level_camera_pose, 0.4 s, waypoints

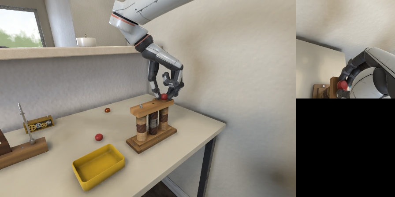R 61 183 523, 0 100 -1, 98 0 21, 20, tips 22 45 176, 34 88 178, 9 86 177, -14 57 89, -30 56 80. Base. Camera 360, 0 36 93, 100 1 0
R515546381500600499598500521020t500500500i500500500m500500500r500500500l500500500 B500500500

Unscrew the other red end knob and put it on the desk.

R516545381500600500553500585005t500516496i498491497m500494498r500501495l500501496
